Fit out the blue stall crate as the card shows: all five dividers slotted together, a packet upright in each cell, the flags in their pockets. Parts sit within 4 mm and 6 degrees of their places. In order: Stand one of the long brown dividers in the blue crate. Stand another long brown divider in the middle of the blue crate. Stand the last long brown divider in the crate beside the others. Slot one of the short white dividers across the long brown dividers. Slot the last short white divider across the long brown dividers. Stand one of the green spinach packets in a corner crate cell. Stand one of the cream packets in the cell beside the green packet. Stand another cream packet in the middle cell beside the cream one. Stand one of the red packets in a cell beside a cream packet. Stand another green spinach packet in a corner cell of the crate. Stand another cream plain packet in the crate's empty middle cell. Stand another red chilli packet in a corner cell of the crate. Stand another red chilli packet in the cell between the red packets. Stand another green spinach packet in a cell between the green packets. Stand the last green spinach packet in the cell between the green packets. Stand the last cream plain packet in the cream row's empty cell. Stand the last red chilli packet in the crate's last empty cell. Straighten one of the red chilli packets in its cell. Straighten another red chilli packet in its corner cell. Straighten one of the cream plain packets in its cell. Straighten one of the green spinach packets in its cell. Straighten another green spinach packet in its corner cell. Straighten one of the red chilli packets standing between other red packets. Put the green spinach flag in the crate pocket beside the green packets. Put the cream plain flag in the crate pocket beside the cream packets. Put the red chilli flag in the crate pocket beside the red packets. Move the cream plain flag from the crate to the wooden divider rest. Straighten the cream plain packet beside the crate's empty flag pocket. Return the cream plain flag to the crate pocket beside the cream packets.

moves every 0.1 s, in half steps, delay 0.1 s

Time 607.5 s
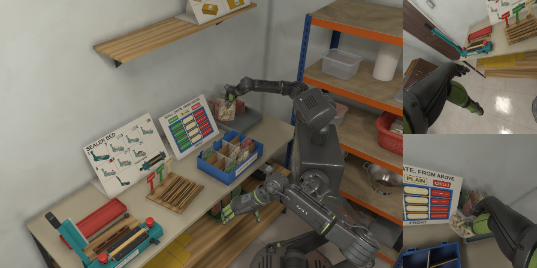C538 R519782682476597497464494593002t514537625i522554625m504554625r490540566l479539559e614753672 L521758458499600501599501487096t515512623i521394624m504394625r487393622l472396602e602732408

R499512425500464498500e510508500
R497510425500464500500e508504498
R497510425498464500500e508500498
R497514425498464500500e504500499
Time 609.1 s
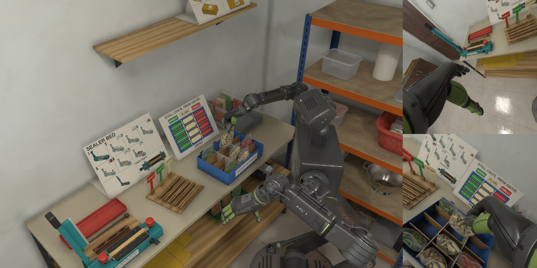C538 R517792636485597481410495544002t514537625i522554625m504554625r490540566l479539559e614754672 L521758458499600501599501487096t515512623i521394624m504394625r487393622l472396602e602733408

hold
R502504502500498498500
R508512507500496498500
R508518507498496498500
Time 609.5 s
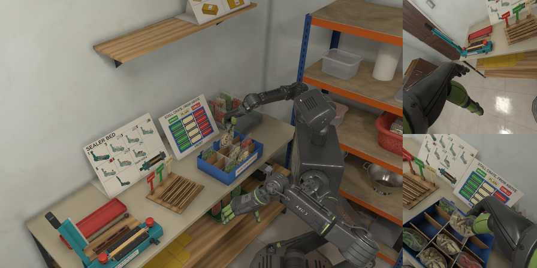C538 R518792636486597480410496544002t514537625i522554625m504554625r490540566l479539559e614754672 L521758458499600501599501487096t515512623i521394624m504394625r487393622l472396602e602733408

R505518503498498498500
R500518500
R498518500500500498500
R498522500497500496500
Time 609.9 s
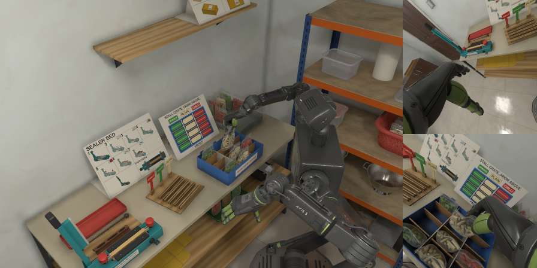C538 R519796637487597479409497542002t514537625i522554625m504554625r490540566l479539559e616754671 L521758458499600501599501487096t515512623i521394624m504394625r487393622l472396602e602733408

R498530500497500496500
R496540501496500493500
R494548501496500489500
R494554499498500488500
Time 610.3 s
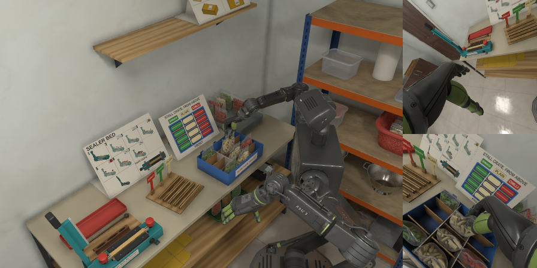C538 R518803637491597477409501542002t514537625i522554625m504554625r490540566l479539559e615755671 L521758458499600501599501487096t515512623i521394624m504394625r487393622l472396602e602733408

R494558499500500492500
R496550499501500496500
R500538498502500498500
R500522498
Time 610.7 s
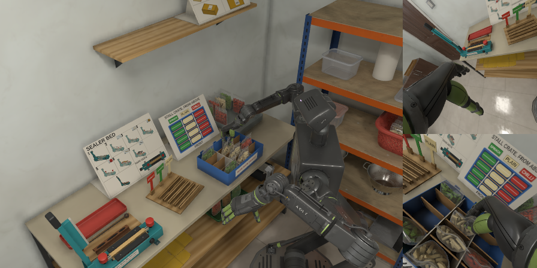C538 R517815637497597476410508542001t514538625i522554625m504554625r490540566l479539559e610757672 L521758458499600501599501487096t515512623i521394624m504394625r487393622l472396602e602733408

R500510500502500500500
R500500500
hold
hold
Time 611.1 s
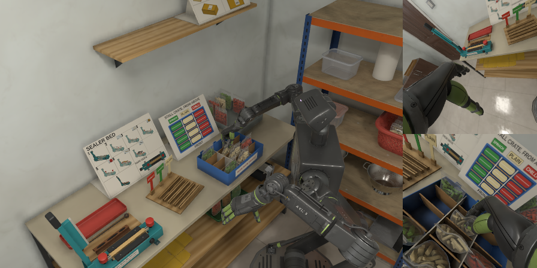C538 R517819637498597477410508542001t514538625i522554625m504554625r490540566l479539559e609757672 L521758458499600501599501487096t515512623i521394624m504394625r487393622l472396602e602733408

hold
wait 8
Rt501489499i503513500m503513501
Rt501481498i503520499m503521500
Rt501481498i503521499m503520500
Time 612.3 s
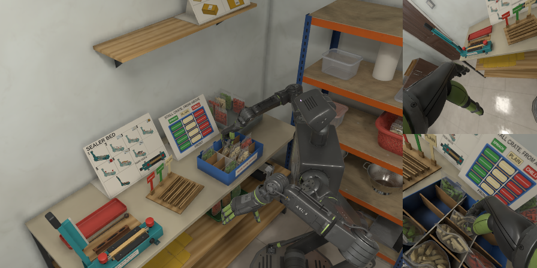C538 R517819637498597477410508542012t515533625i523560625m506561625r490540566l479539559e609757672 L521758458499600501599501487096t515512623i521394624m504394625r487393622l472396602e602733408

R500492500t500492500i500508500m500507500
R500468500t500500501i499500501m499499501
R500442502i499496501
R504424518500506500500m500498500
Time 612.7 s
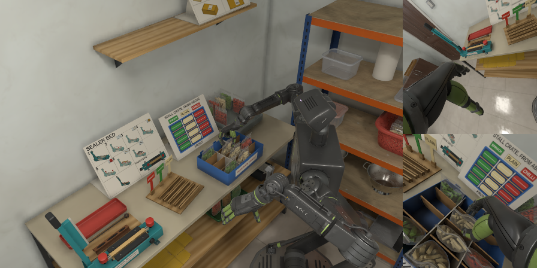C538 R517814637498597477410508542037t515521624i524573625m506573626r490540566l479539559e609757672 L521758458499600501599501487096t515512623i521394624m504394625r487393622l472396602e602733408

R508424537500514502500
R513452563501524506500
R518484584502532508500
R519498592502536508500
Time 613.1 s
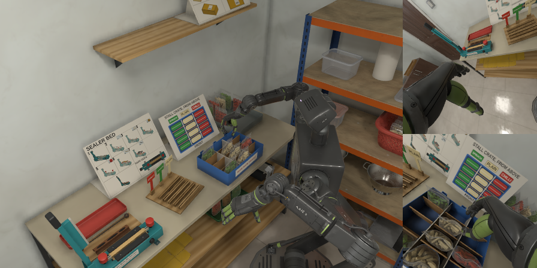C538 R520802647492597479416505554034t516522625i524571626m507571625r490540566l479539559e615755671 L521758458499600501599501487096t515512623i521394624m504394625r487393622l472396602e602733408

R519500592501536506500
R517500590501534506500e534500495
R517498592504534507500e530502496
R519498592504536507500e523500495
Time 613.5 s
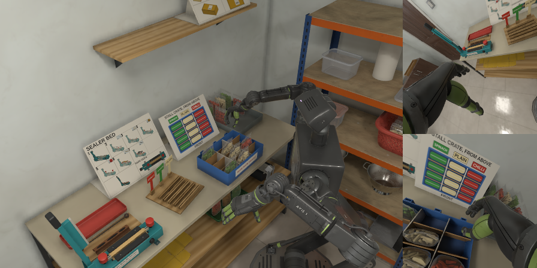C538 R523802668481597483433500575034t516522625i524571626m507571625r490540566l479539559e624753670 L521758458499600501599501487096t515512623i521394624m504394625r487393622l472396602e602733408

R519500590504536507500e518500496
R519502590504536507500
R517500590504536507500
R517498590504536507500
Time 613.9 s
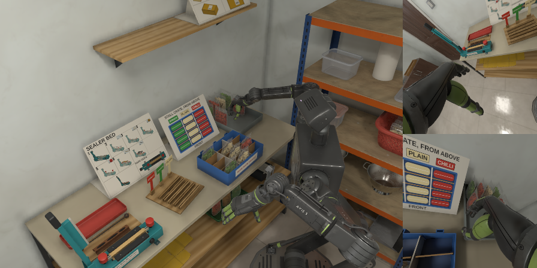C538 R528802689472596491456495590034t516522625i524571626m507571625r490540566l479539559e629754669 L521758458499600501599501487096t515512623i521394624m504394625r487393622l472396602e602733408

R516498589504534507500
R516500589504534507500
R516500589504536507500
R516498589504536507500
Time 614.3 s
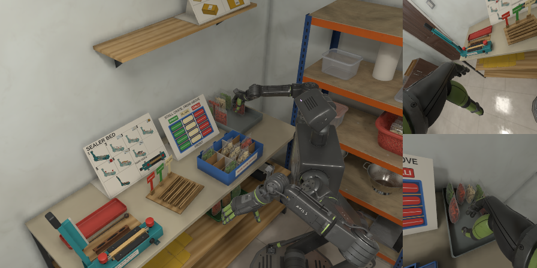C538 R531802709466594502482492598034t516522625i524571626m507571625r490540566l479539559e628753669 L521758458499600501599501487096t515512623i521394624m504394625r487393622l472396602e602733408

R516498589502536508500
R516498589504536507500
R516498589503536505500
R516498587504534507500
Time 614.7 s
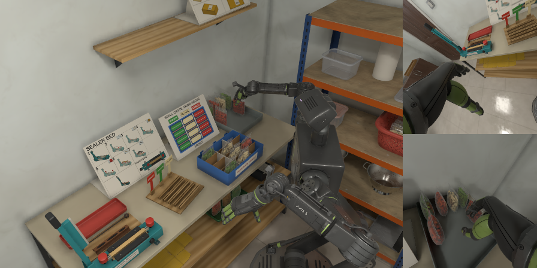C538 R535802730463592513510490599034t516522625i524571626m507571625r490540566l479539559e623754670 L521758458499600501599501487096t515512623i521394624m504394625r487393622l472396602e602733408

R516498587504534507500
R515498581503534505500
R511498573503530505500
R508500560503524505500
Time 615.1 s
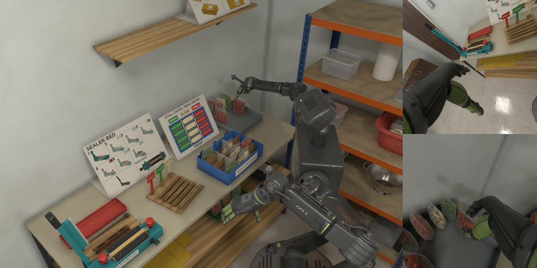C538 R539802749463590524535490593034t516522625i524571626m507571625r490540566l479539559e614755672 L521758458499600501599501487096t515512623i521394624m504394625r487393622l472396602e602733408

R507502543503518504500
R505500522502510502500
R501498504
hold
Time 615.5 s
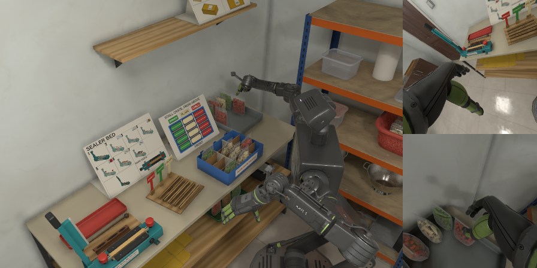C538 R541803757463589529545490589034t516522625i524571626m507571625r490540566l479539559e606757672 L521758458499600500599501487096t515512623i521394624m504394625r487393622l472396602e602733408

hold
hold
R500518498500504500500
R502540498502508500500
R500550498
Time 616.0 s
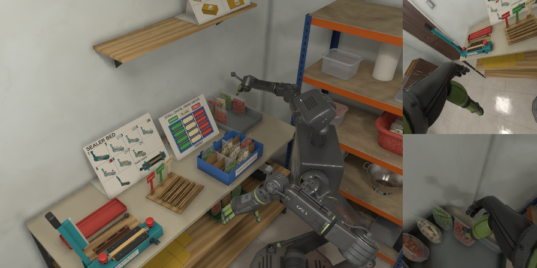C538 R541804757464588529546490588034t516522625i524571626m507571625r490540566l479539559e605757672 L521758458499600501599501487096t515512623i521394624m504394625r487393622l472396602e602733408

R500550498
R500544498e488504501
R500534498e489500498
R500516498
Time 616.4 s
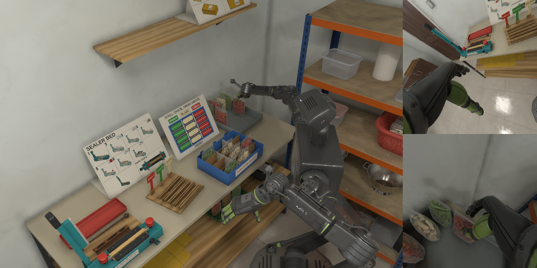C538 R541816757465588531548489587034t516522625i524571626m507571625r490540566l479539559e603759672 L521758458499600501599501487096t515512623i521394624m504394625r487393622l472396602e602733408

hold
hold
hold
Rt499515500i498493501m497492502
Rt500519499m497491501
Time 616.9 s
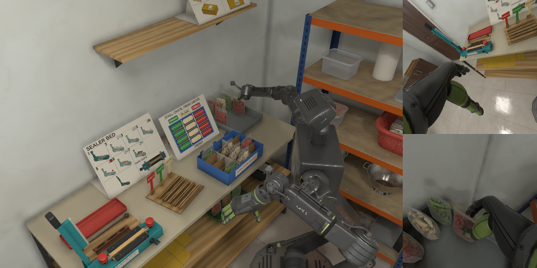C538 R541818757465588531548489587034t516522625i524571626m507571625r490540566l479539559e602759672 L521758458499600501599501487096t515512623i521394624m504394625r487393622l472396602e602733408

Ri499493501m498490500
Ri499489499m500488497
Ri499488497m500489497
Ri499489497
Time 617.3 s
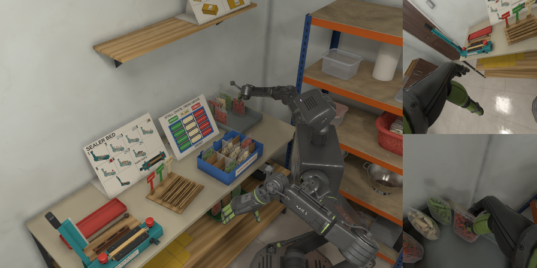C538 R541818757465588531548489587009t515537625i522563627m504560626r490540566l479539559e602759672 L521758458499600500599501487096t515512623i521394624m504394625r487393622l472396602e602733408

hold
hold
hold
R500472498m501498499
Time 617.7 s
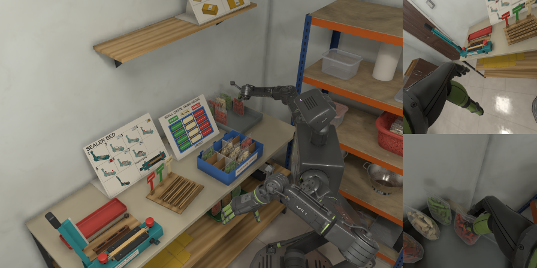C538 R541818757465588531548489587002t515537625i521555625m504554625r490540566l479539559e602759672 L521758458499600500599501487096t515512623i521394624m504394625r487393622l472396602e602733408

R500444498
R501422494500498502500
R499412484500494502500m500498499
R496422462500482500500
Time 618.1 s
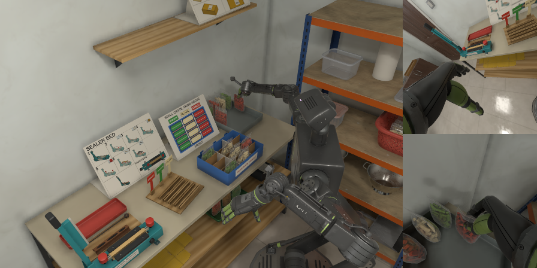C538 R541808757464588531548489587002t515537625i521554625m504554625r490540566l479539559e605757672 L521758458499600500599501487096t515512623i521394624m504394625r487393622l472396602e602733408

R490440441500470500500
R490454431500464500500
R489460427498462500500
R487460427498462500500
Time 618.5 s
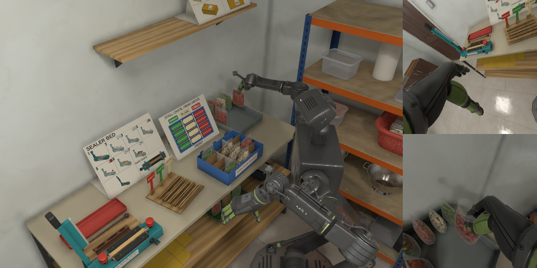C538 R539794746459588523530489595002t515537625i521554625m504554625r490540566l479539559e617755671 L521758458499600500599501487096t515512623i521394624m504394625r487393622l472396602e602733408

R487460427500462500500
R487462427500462500500
R485462428498464500500e535504493
R484462426498464500500e529508492
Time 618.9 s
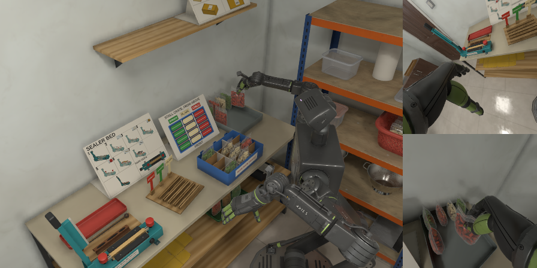C538 R536786730454588511503489599002t515537625i521554625m504554625r490540566l479539559e628753669 L521758458499600500599501487096t515512623i521394624m504394625r487393622l472396602e602733408

R485468428498462500500e527506492
R485486430498462500500
R485504430500462500500
R487514429500464500500
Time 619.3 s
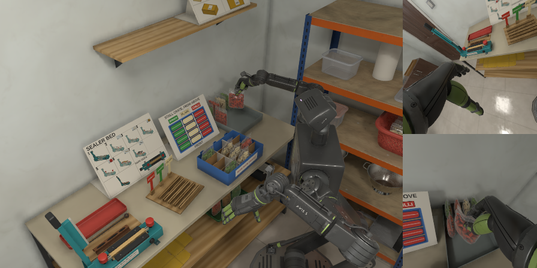C538 R533780713453588498475489596002t515537625i521554625m504554625r490540566l479539559e634755667 L521758458499600501599501487096t515512623i521394624m504394625r487393622l472396602e602732408

R485516428498464500500
R485516428498462500500
R485514430500462500500
R485514430500464500500e506504499
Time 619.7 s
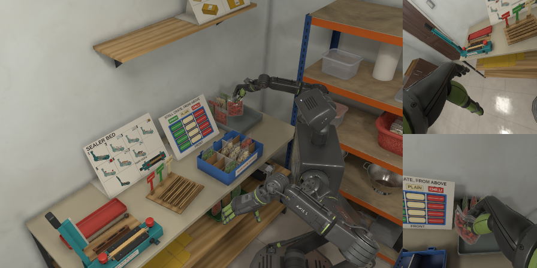C538 R530783697455588485449489586002t515537625i521554625m504554625r490540566l479539559e638754665 L521758458499600501599501487096t515512623i521394624m504394625r487393622l472396602e602733408

R485514428500464500500e502506500
R485514428500464500500e498504500
R483514430500464500500e494502501
R484514434500466500500e491504504
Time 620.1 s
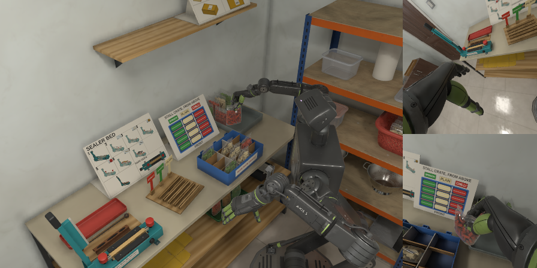C538 R528787681461588474428489569002t515537625i521554625m504554625r490540566l479539559e639755665 L521758458499600501599501487096t515512623i521394624m504394625r487393622l472396602e602733408

R486514442498468498500
R490516451498474498500
R492514463500482500500
R495510478500490500500
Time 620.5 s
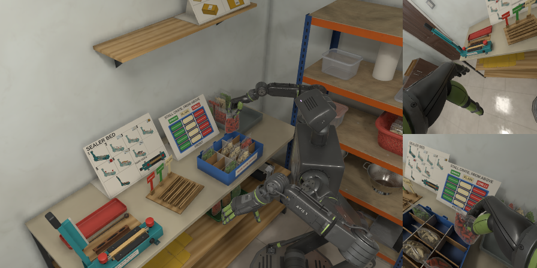C538 R525790668469588465414490550002t515537625i521554625m504554625r490540566l479539559e637756666 L521758458499600501599501487096t515512623i521394624m504394625r487393622l472396602e602733408

hold
hold
hold
hold
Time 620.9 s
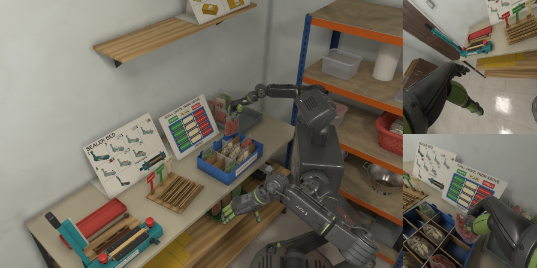C538 R525792665470588463412490546002t515537625i521554625m504554625r490540566l479539559e636756666 L521758458499600501599501487096t515512623i521394624m504394625r487393622l472396602e602733408

R498498500
hold
R496498501
hold
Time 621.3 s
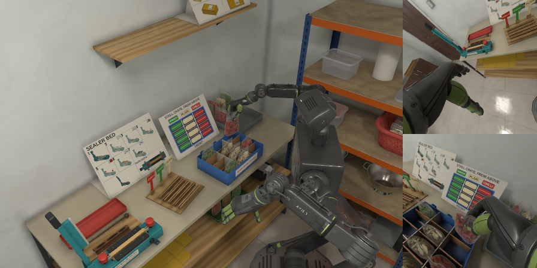C538 R525792665470588463412490546002t515537625i521554625m504554625r490540566l479539559e636756666 L521758458499600501599501487096t515512623i521394624m504394625r487393622l472396602e602733408

hold
hold
R498500500500496500500
R498500500500492500500
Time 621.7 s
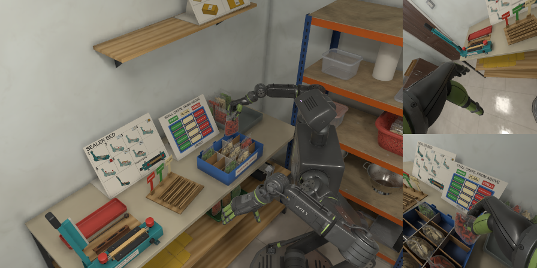C538 R524792666470588463412490546002t515537625i521554625m504554625r490540566l479539559e636756666 L521758458499600501599501487096t515512623i521394624m504394625r487393622l472396602e602733408

R496500501500490500500
R496500501500490500500
R496502501500490500500
R498502500500490500500
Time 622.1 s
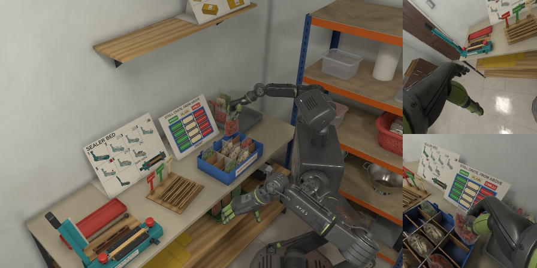C538 R524792666473588461409489540002t515537625i521554625m504554625r490540566l479539559e635756667 L521758458499600501599501487096t515512623i521394624m504394625r487393622l472396602e602733408

R498500500500490500500
R498500498500490500500
R496500501500490500500
R496500501500490500500
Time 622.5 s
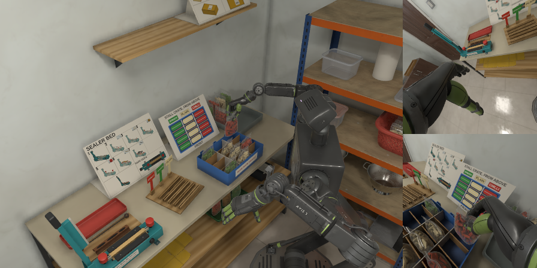C538 R524793666476588459406489533002t515537625i521554625m504554625r490540566l479539559e633756667 L521758458499600501599501487096t515512623i521394624m504394625r487393622l472396602e602733408

R496502501500490498500
R498504498500492498500
R498516500
R500528500500498498500
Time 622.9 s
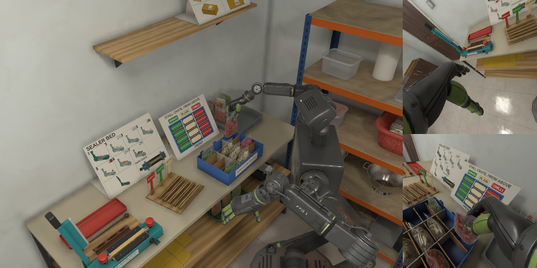C538 R523793666479588457404490526002t515537625i521554625m504554625r490540566l479539559e631756668 L521758458499600501599501487096t515512623i521394624m504394625r487393622l472396602e602733408

R500534500
R498538500498500498500
R498546500497500496500
R500552500497500496500
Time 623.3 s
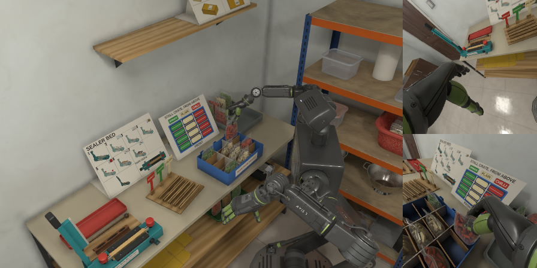C538 R523801666481588456404491525002t515537625i521554625m504554625r490540566l479539559e630756668 L521758458499600501599501487096t515512623i521394624m504394625r487393622l472396602e602733408

R500556498497500496500
R498558500
R498550500
R500536500
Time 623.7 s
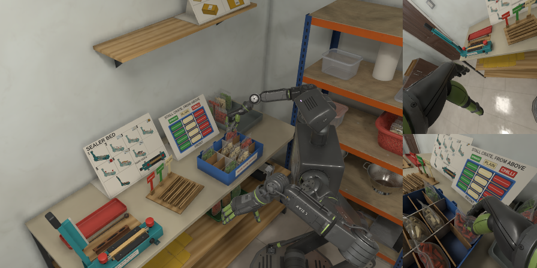C538 R523813666483587454403494525002t515537625i521554625m504554625r490540566l479539559e627756669 L521758458499600501599501487096t515512623i521394624m504394625r487393622l472396602e602733408

R502518500
R500504498500500500500
R500498498
hold
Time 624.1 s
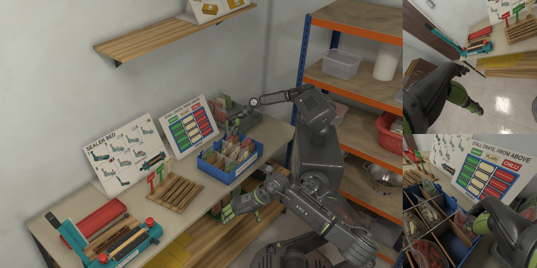C538 R523819666483587454403494525002t515537625i521554625m504554625r490540566l479539559e626756670 L521758458499600501599501487096t515512623i521394624m504394625r487393622l472396602e602733408

hold
hold
R500498498
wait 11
Rt501501500i501499500m500499500
Rt500486499i504517500m503517500
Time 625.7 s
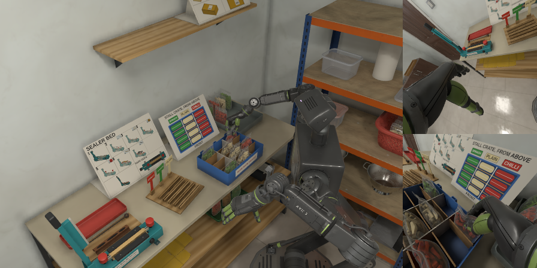C538 R523818666483587454403494525002t515537625i521554625m504554625r490540566l479539559e626756670 L521758458499600501599501487096t515512623i521394624m504394625r487393622l472396602e602733408

Rt501481499i504522500m504522500
R500498498t500484499i502518499m503517500
R500492498t500495500i500505500m500504500
R500470500i499498500
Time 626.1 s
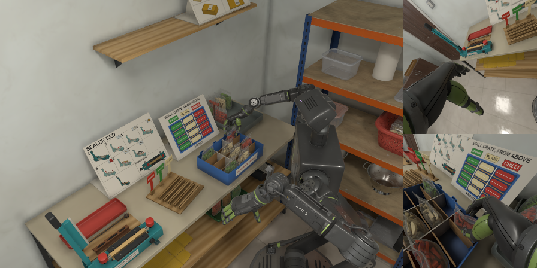C538 R523818666483587454403494525039t515520624i525574625m508574625r490540566l479539559e626756670 L521758458499600501599501487096t515512623i521394624m504394625r487393622l472396602e602733408

R498444502500502500500
R497426507500506500500t500502500
R496422511500512498500t500501500e515500495
R494448522501522496500e509500496
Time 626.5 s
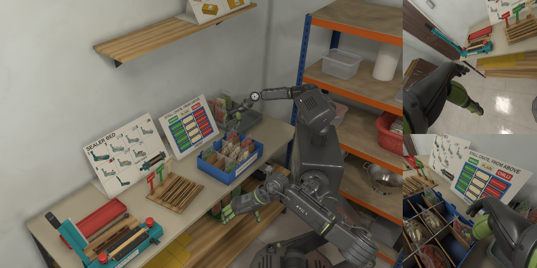C538 R523806667481587455404494528034t515522624i524572625m506572625r490540566l479539559e628756669 L521758458499600501599501487096t515512623i521394624m504394625r487393622l472396602e602733408

R492480532503530495500e504500497
R491498535501534494500
R491500535501534494500
R489498535503534495500
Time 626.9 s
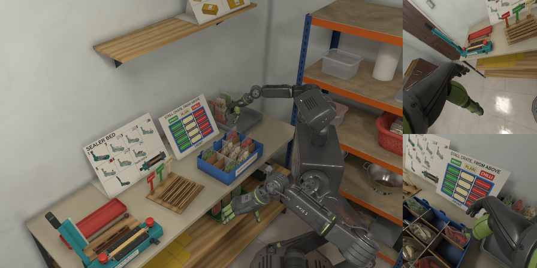C538 R522801674475589461413498549034t515522624i524571625m506572625r490540566l479539559e630756669 L521758458499600501599501487096t515512623i521394624m504394625r487393622l472396602e602733408

R491498535503534495500
R491498535503534495500
R491500535503534493500
R489498533503534493500
